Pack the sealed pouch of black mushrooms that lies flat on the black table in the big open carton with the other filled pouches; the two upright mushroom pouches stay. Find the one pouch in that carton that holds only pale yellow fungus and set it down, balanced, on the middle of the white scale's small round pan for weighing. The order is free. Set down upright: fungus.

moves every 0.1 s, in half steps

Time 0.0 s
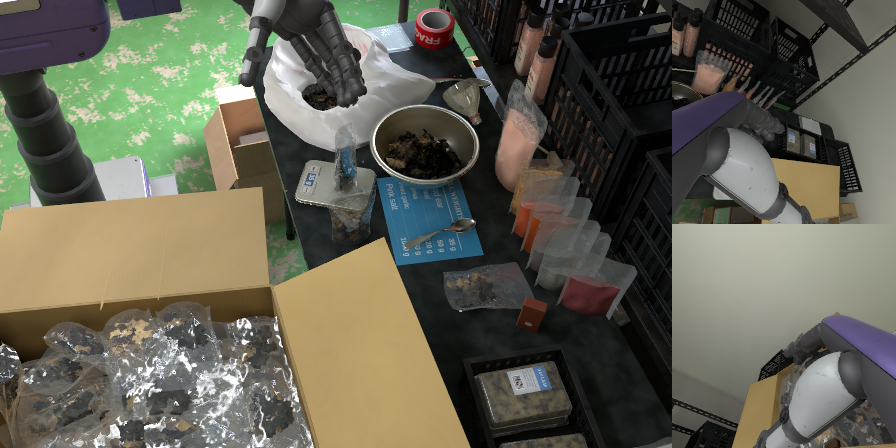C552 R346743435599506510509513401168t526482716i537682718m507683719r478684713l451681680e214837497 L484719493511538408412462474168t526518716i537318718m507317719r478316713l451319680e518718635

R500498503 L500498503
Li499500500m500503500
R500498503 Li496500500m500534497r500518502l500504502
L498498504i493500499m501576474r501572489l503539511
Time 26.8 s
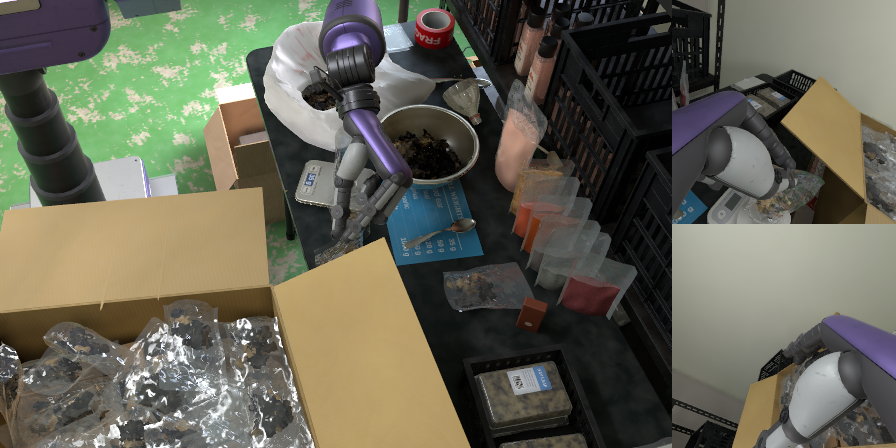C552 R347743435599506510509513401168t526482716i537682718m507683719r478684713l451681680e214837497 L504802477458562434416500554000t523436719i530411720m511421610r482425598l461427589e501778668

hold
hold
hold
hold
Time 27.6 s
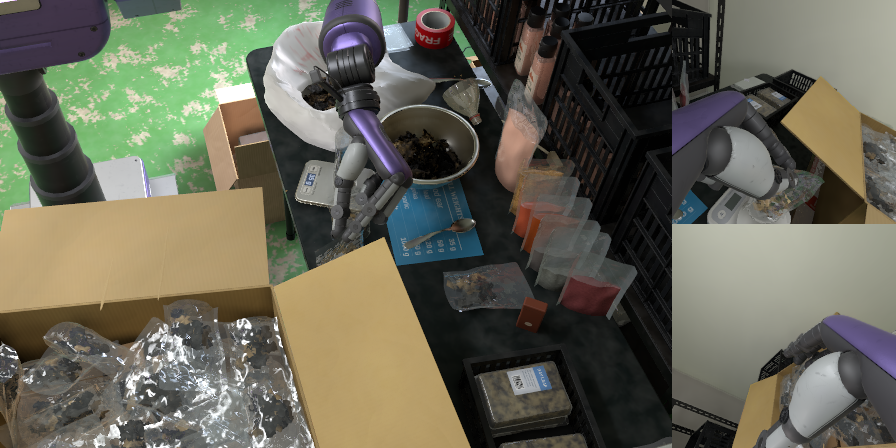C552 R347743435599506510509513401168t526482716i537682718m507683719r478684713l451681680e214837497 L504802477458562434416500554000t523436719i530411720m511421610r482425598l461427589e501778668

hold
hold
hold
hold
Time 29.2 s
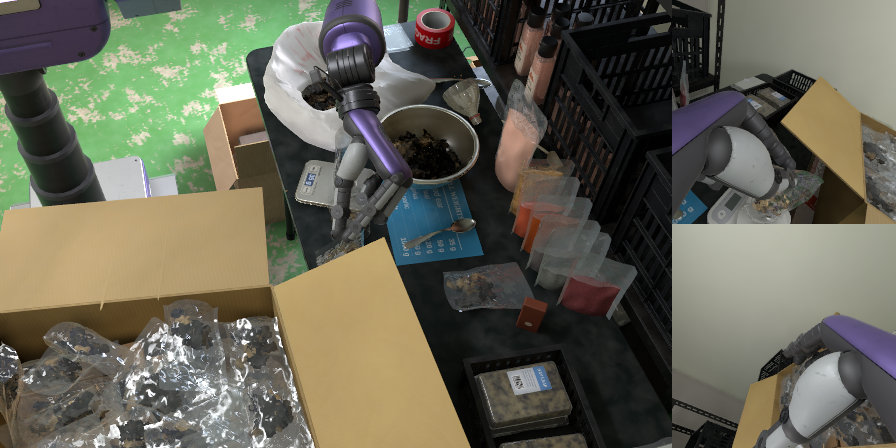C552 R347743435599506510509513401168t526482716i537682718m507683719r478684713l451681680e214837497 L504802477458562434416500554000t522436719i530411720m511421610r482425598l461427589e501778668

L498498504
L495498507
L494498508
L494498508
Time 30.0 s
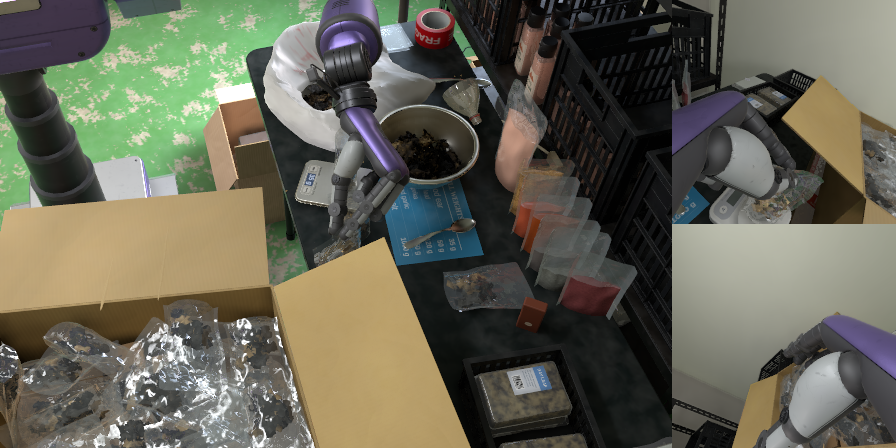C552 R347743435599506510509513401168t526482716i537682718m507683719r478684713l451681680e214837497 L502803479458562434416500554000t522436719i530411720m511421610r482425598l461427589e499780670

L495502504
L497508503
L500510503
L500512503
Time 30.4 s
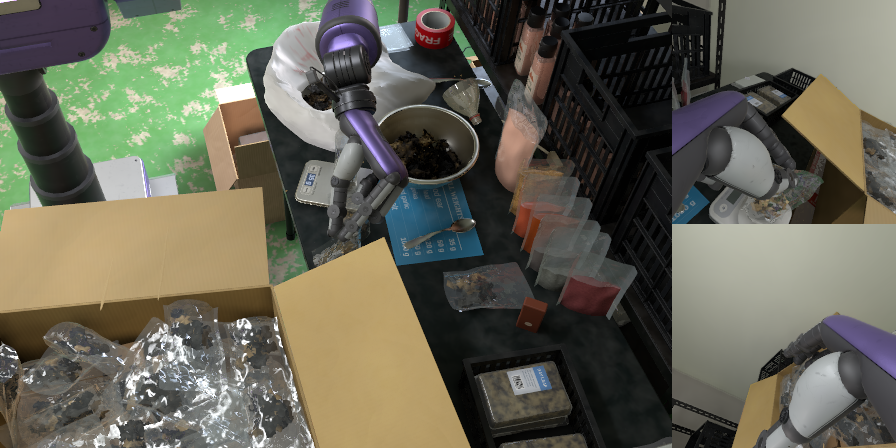C552 R347743435599506510509513401168t526482716i537682718m507683719r478684713l451681680e214837497 L502805479458562434416500554000t522436719i530411720m511421610r482425598l461427589e499780670

L500510503
L498508504
Lt504498499i499495501m500501504r500501503l501501503
Lt503520500i497472502m500501510r500501507l502503509
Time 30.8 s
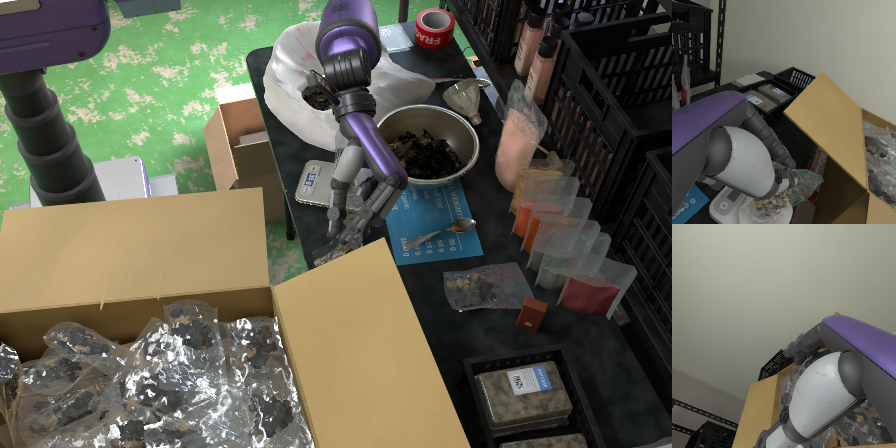C552 R347743435599506510509513401168t526482716i537682718m507683719r478684713l451681680e214837497 L502807479457562434416500554000t525435718i529408720m511422613r482426600l461428591e498781670

L498498501t503534499i497459500m500504515r500504514l501502509
Lt501531499i498468499m500501514r500502507l501502506
Lt500517499i499483498m499500509r500500503l500501503
Li500492499r500500504l501500503
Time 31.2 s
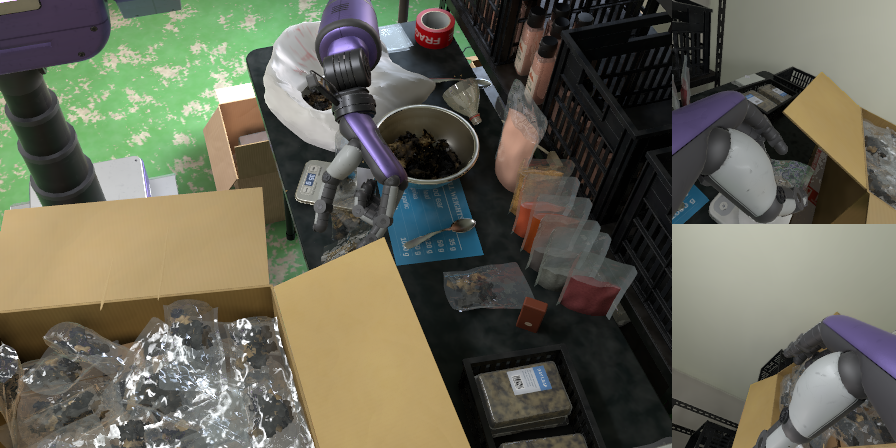C552 R347743435599506510509513401168t526482716i537682718m507683719r478684713l451681680e214837497 L502807479457562434416500554046t526469718i526370720m511424628r482428610l462431599e499781670

Lt500502500r500500504l501500503
Ll501500503
Lr500501502l501501502
Ll501501502
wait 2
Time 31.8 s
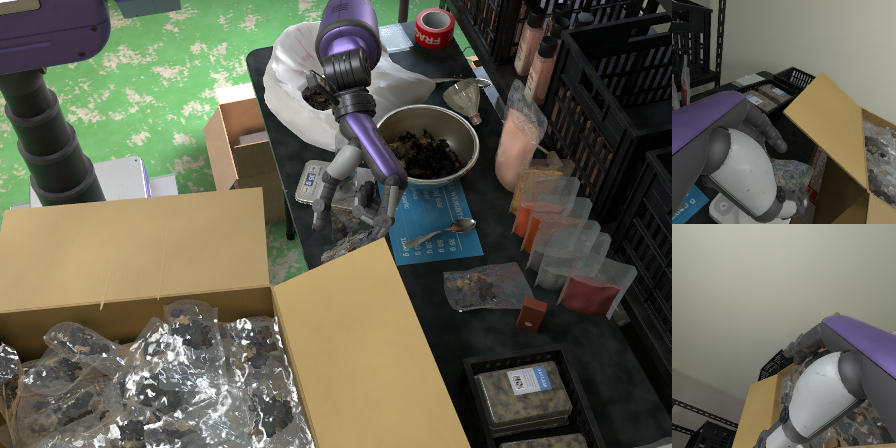C552 R347743435599506510509513401168t526482716i537682718m507683719r478684713l451681680e214837497 L502807479458562434416500554051t526471718i527365719m510424630r483429615l463432604e499781670

hold
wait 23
L513488513t500502500i499498500
L528478521t500504500i499496500
L537472526
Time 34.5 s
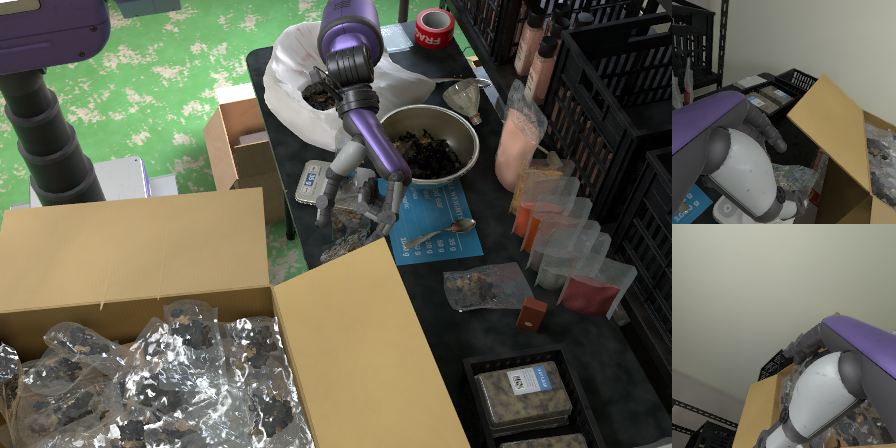C552 R347743435599506510509513401168t526482716i537682718m507683719r478684713l451681680e214837497 L505805481458562433416500554054t526473718i526363719m510424630r483429615l463432604e498781672

L541470528t500503500i500497500
L542468530t500503500i500497500
L547470529t500503500i500497500e516470492
L562478522506504495500t500505500i500496500e531454478
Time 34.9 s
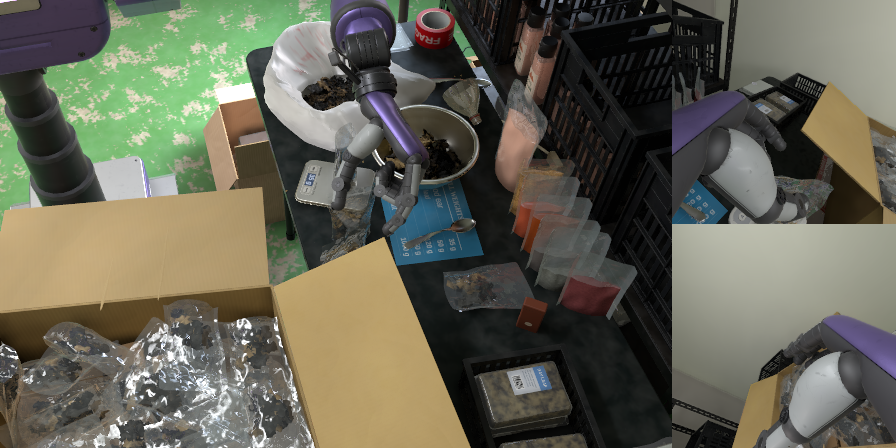C552 R347743435599506510509513401168t526482716i537682718m507683719r478684713l451681680e214837497 L514799487458562434416500554060t526477718i526359719m510424630r483429615l463432604e496779676

L576486508513510487500t500503500e547438456
L586496492519516482500t500505500i500495500e562420434
L587508480524518478500t500503500e569406417
L582516477523518474500t500505500i500495500e564404414
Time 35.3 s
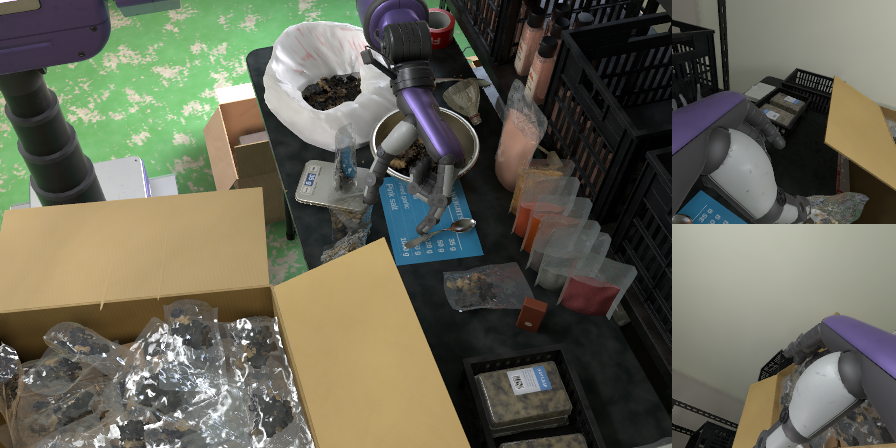C552 R347743435599506510509513401168t526482716i537682718m507683719r478684713l451681680e214837497 L531799486458574447423501564068t526482718i526354719m510424630r483429615l463432604e505768667

L573522479521516472500
L562526481520514471500t500505500i500496500
L553530483520512468500i500497500
L546534483519512466500t500504500i500496500
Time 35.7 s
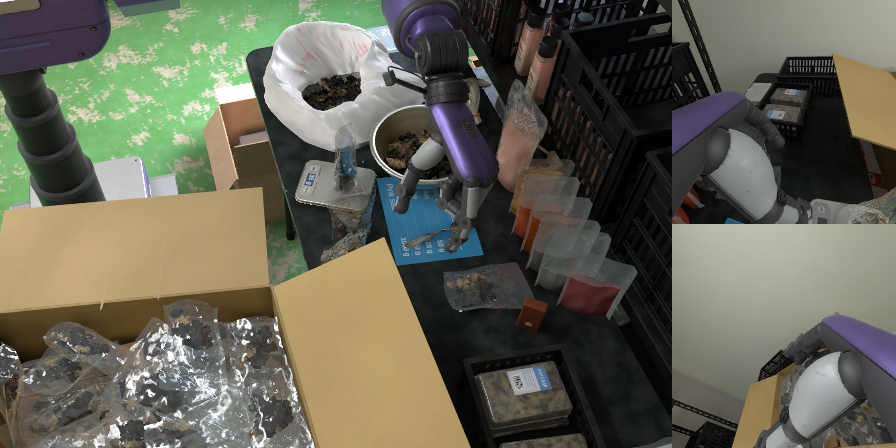C552 R347743435599506509509513401168t526482716i537682718m507683719r478684713l451681680e214837497 L545806483466588466434504575075t526488718i526349719m510424630r483429615l463432604e513753654

L541536484516512466500t500504500i500496500
L537538485516514466500
L533538486516516466500t500504500i500497500
L529538484515516467500
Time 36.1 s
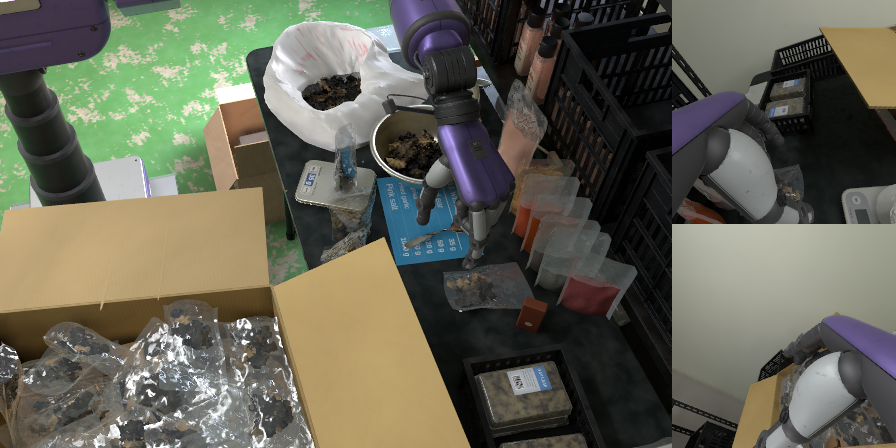C552 R347743435599506510509513401168t526482716i537682718m507683719r478684713l451681680e214837497 L555815480483597482446506584081t526492718i526345719m510424630r483429615l463432604e517743643

L527540486515516467500t500504500i500496500
L524542488515516467500i501497500
L523544487513516466500t500503500i500497500
L521546488513518466500i500498500
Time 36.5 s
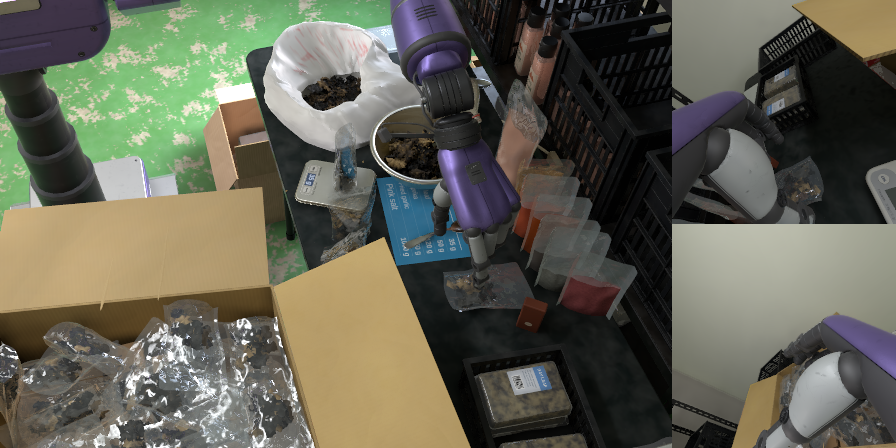C552 R347743435599506510509513401168t526482716i537682718m507683719r478684713l451681680e214837497 L562824477503600495460506591087t526496718i526341719m510424630r483429615l463432604e519734632

L521546488513518469500t500503500i500497500e505440411
L520540489513516471500e502440413
L516534492510514474500e498442419
L509526495506510479500e497454427
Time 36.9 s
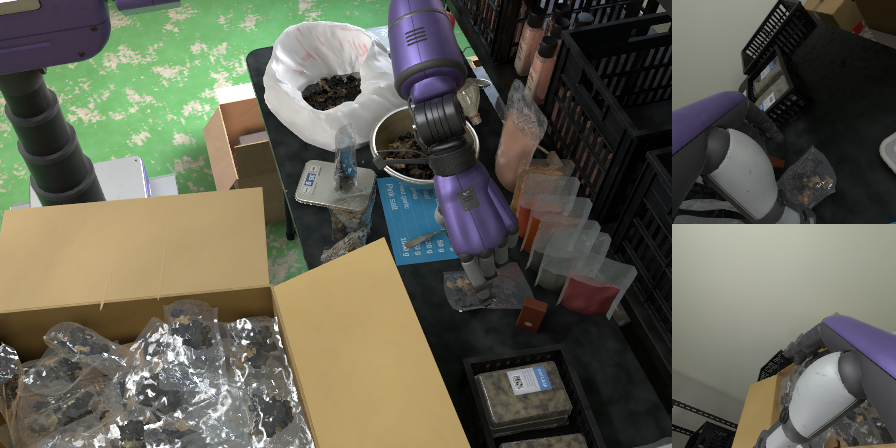C552 R347743435599506510509513401168t526482716i537682718m507683719r478684713l451681680e214837497 L568833474523597504473502596091t526498718i526338719m510424630r483429615l463432604e520725621

L507516502503506485500e496462441
L501508504499504493500e498476453
hold
hold
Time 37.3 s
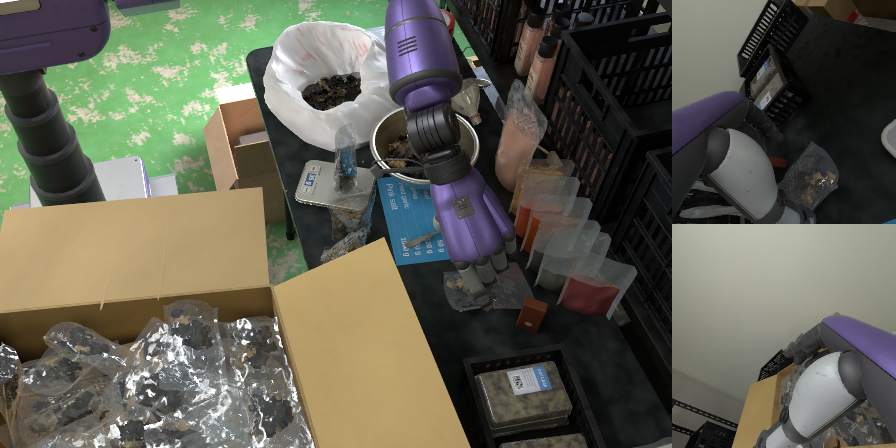C552 R347743435599506510509513401168t526482716i537682718m507683719r478684713l451681680e214837497 L569835474529595505476502597091t526498718i526338719m510424630r483429615l463432604e520722618

L498498504500500500500
hold
hold
Lt500503500i502496500m500500507
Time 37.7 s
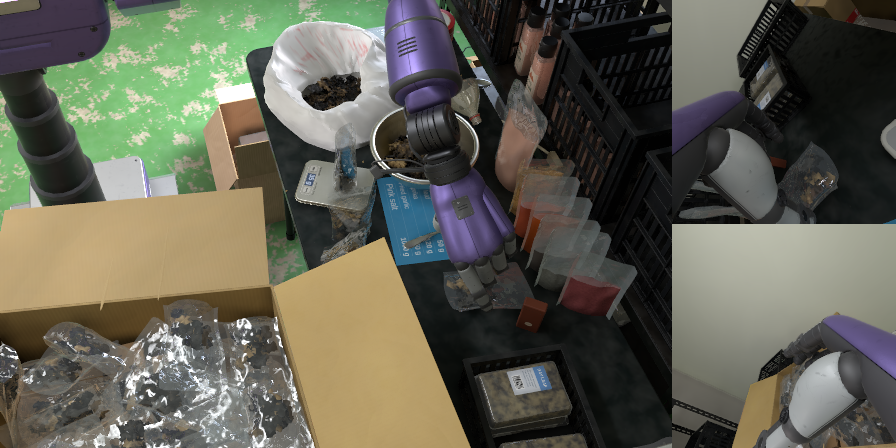C552 R347743435599506510509513401168t526482716i537682718m507683719r478684713l451681680e214837497 L569836474529595505476502597091t526498718i526338719m510424630r483429615l463432604e520722618

L499496506t500509500i507490501m499496535
Lt501514500i510486500m498460572
Lt501514499i511487499m500407575
Lt500510498i508491498m502414544
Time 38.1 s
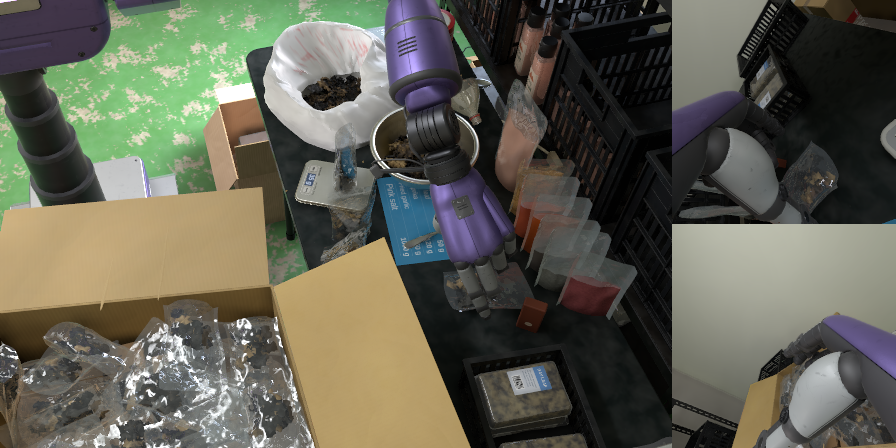C552 R347743435599506510509513401168t526482716i537682718m507683719r478684713l451681680e214837497 L569836474529595505476502597138t526514718i537321719m508378709r483429615l463432604e520722618

Lm503449510
Lm501477500
hold
hold
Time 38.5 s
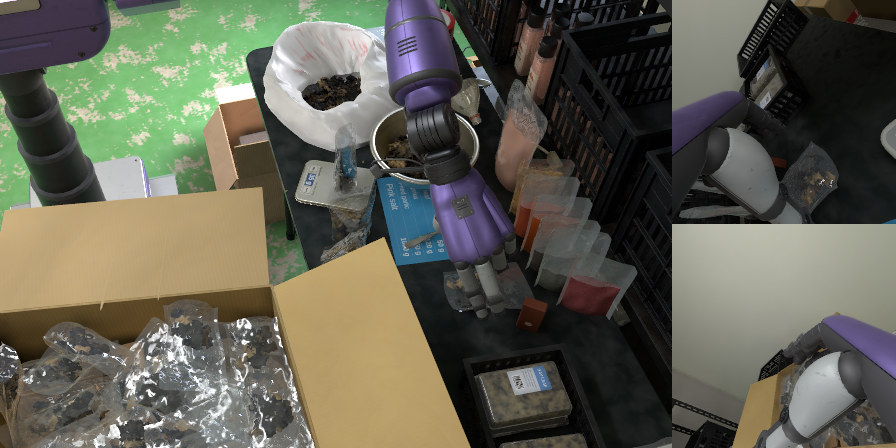C552 R347743435599506510509513401168t526482716i537682718m507683719r478684713l451681680e214837497 L569836474529595505476502597168t526519716i541323720m511321720r483429615l463432604e520722618

L501500504t500499500i501496499m500500499
L501504504t500496501i501498499m500503500r500500499l500500499
L502508506t500495501i500499499r500501500l501500500
L501512507t500493502i500498499l501500500e497474448
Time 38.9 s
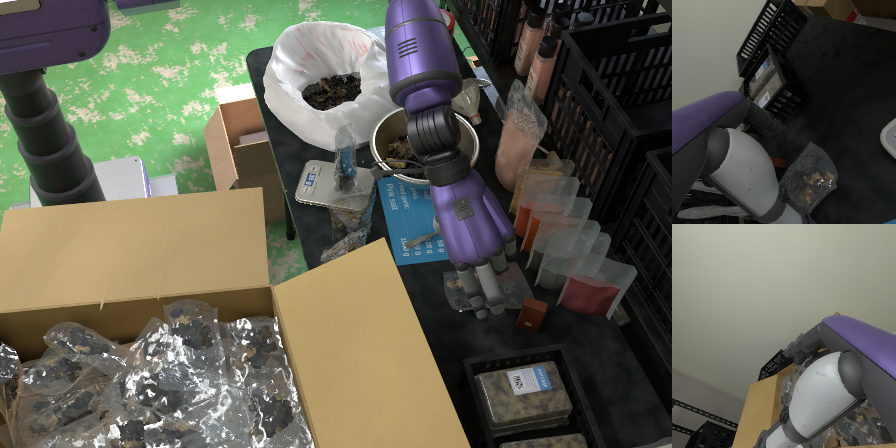C552 R347743435599506510509513401168t526482716i537682718m507683719r478684713l451681680e214837497 L570837474529595505476502597165t526515717i541327721m511320719r483429615l463432603e520722618

L501514507t500491502i500495499m500502500r500500498l501499498
L502516506t500494500i501498498m500507500r500500501l500500501
L504518507i501504498m500512500r500500501
L504522507t500496499i500508499m500512500e494474443
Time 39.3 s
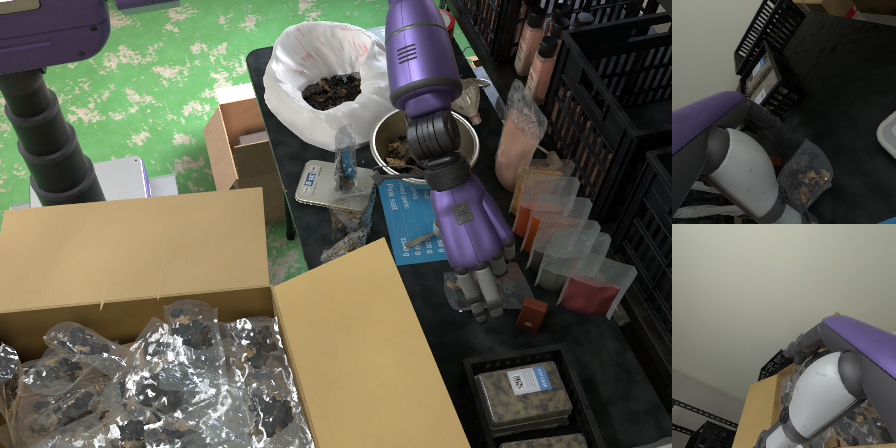C552 R347743435599506510509513401168t526482716i537682718m507683719r478684713l451681680e213837497 L570840474529596505476502597154t526506718i541327720m511326719r483430615l463432604e520721615

L504522507i500509499m500505500e492464434
L504522505t500495500i500504500m500505500e491464429
L505524506t500495500i500505500m500505500e493476431
L504528507502500499500t500495500m500505500e494488435
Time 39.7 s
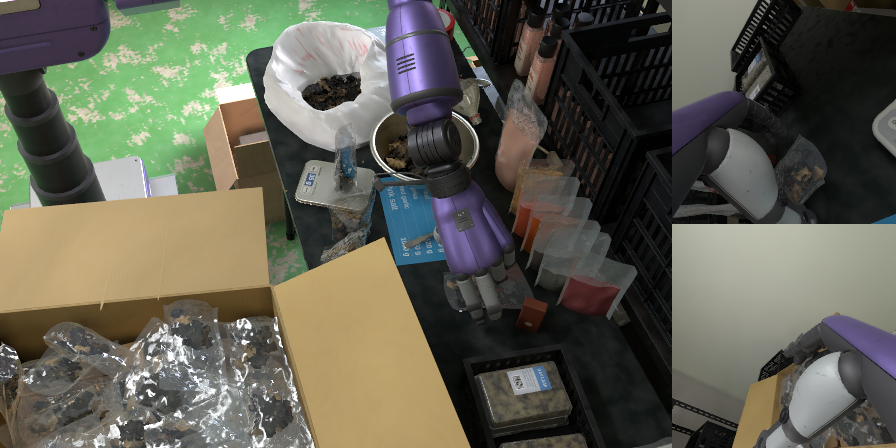C552 R347743435599506510509513401168t526482716i537682718m507683719r478684713l451681680e214837497 L571847474529596505476502597137t526500718i541337719m511337719r483430616l462432604e519717610

L504530507t500498500i500501500m500501500l501500500e495496440
L502524506t500494501i500503501m500503500r500499497l501499497e495496440
L501510504t500499500i500501500m500501500r500500499l501500500e494492448
L499500506t500496500i500502500m500502500r500500498l500500499
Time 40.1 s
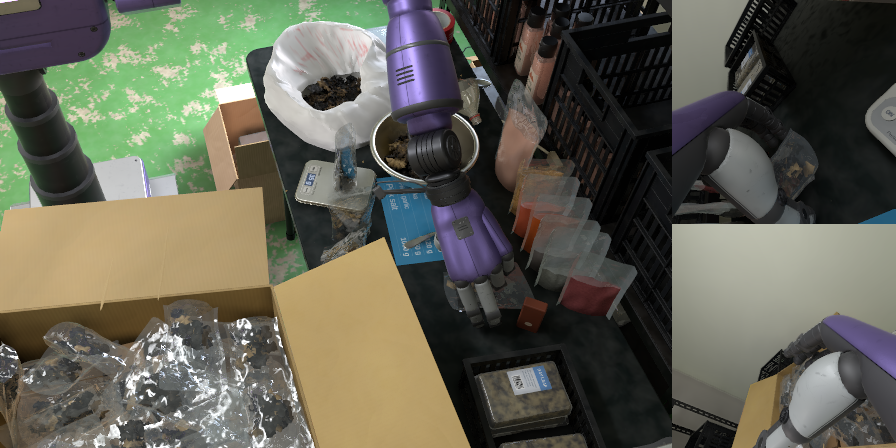C552 R347743435599506510509513401168t526482716i537682718m507683719r478684713l451681680e214837497 L571853475529595506476501597128t527495718i541341720m511340719r483429614l463431603e519717606

Lt500494500i500503500m500503500r500500495l501499496
Lt500498500i500502500m500504500r500500502l500500501
Lt500492500i500510500m500511500
Lt500491500i500510500m500512500r500500504
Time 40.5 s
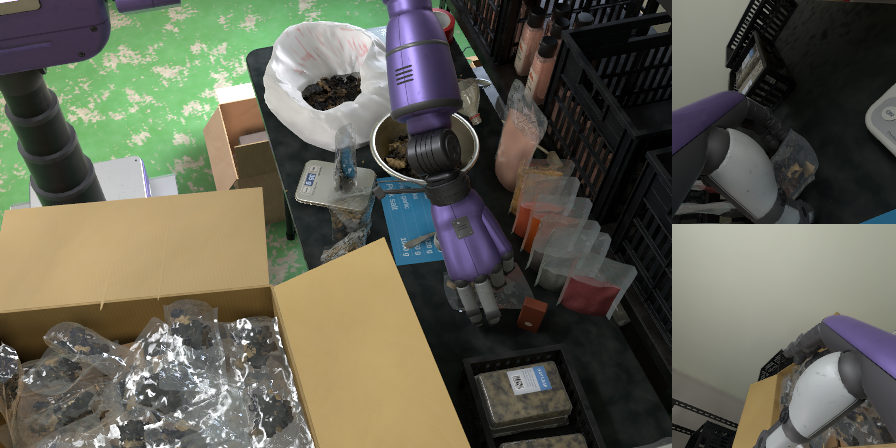C552 R347743435599506510509513401168t526482716i537682718m507683719r478684713l451681680e214837497 L571853475530595506476502597118t527490718i541345720m511346719r483430615l463432604e519717607

Lt500491500i500510500m500512500
Lt500491500i500510500m500512500
Lt500491500i500511500m500512500
Lt500491500i500512500m500505500
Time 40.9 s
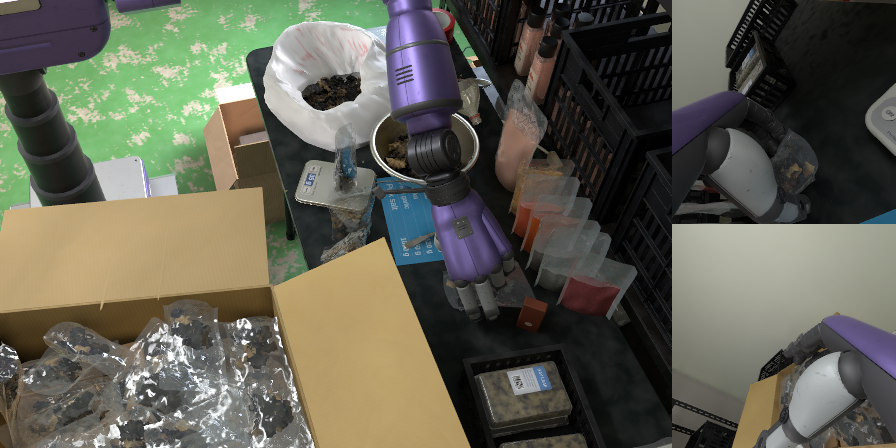C552 R347743435599506510509513401168t526482716i537682718m507683719r478684713l451681680e214837497 L572853475530595506476502597090t527478718i541360720m511363720r483430616l462432604e519717607

Lt500491500i500505500m500505500
Lt500501500m500502500
Lt500497499i500503499m500506499r500500498l501500498
Lt500492499i500507499m500508499r500500495l501499495
